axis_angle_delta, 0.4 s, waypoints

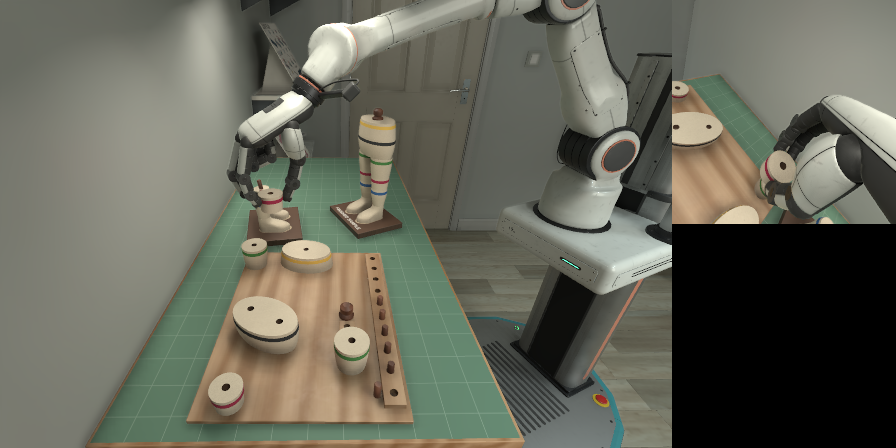R 784 -151 204, 5 1 -100, 100 -4 5, 39, tips 22 37 176, 33 98 178, 9 97 178, -14 60 80, -31 59 72. Base. Camera 910 464 492, -34 -79 -50, -92 39 1

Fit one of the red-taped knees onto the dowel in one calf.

position: -1.1 -9.7 1.3; rotation: -0.04 0.02 -1.00 14.8; gripper: 2.5; thumb: 0.1 1.6 -0.4; index: -0.1 -0.8 -0.2; middle: 0.0 -0.9 -0.3; ring: -0.1 0.2 -0.1; little: 0.1 0.0 0.0
base: 0.0 0.0 0.0
